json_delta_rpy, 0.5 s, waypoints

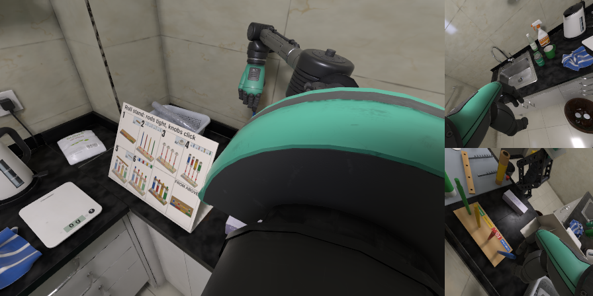R 251 -742 1077, 6 -34 -94, -18 92 -35, 11, tips 15 29 124, 15 65 126, 6 43 74, -10 40 66, -22 39 59. L 386 300 1181, -1 0 -100, -99 -14 1, 30, tips 15 -24 125, 24 -69 126, 6 -69 126, -10 -41 66, -21 -39 59. Base. Head -63 38. Camera 51 -77 1434, 34 -70 -63, -89 -45 2

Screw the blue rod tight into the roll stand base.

{"right": {"position": {"x": 1.4, "y": 2.1, "z": -47.0}, "rotation": {"roll": 0.0, "pitch": 0.1, "yaw": 11.6}, "thumb": {"thumb_x": -0.2, "thumb_y": 0.0, "thumb_z": 0.3}, "index": {"index_x": 0.3, "index_y": -0.6, "index_z": 0.0}, "middle": {"middle_x": -0.1, "middle_y": 0.1, "middle_z": 0.2}, "ring": {"ring_x": -0.1, "ring_y": 0.2, "ring_z": -0.5}, "little": {"little_x": 0.2, "little_y": 0.0, "little_z": 0.0}}, "left": {"position": {"x": 0.3, "y": 0.3, "z": -0.2}, "grip": 0.31, "thumb": {"thumb_x": 0.1, "thumb_y": 0.3, "thumb_z": 0.0}, "index": {"index_x": -0.1, "index_y": 0.7, "index_z": 0.0}, "ring": {"ring_x": 0.0, "ring_y": 0.0, "ring_z": 0.1}, "little": {"little_x": -0.4, "little_y": 0.0, "little_z": -0.7}}}
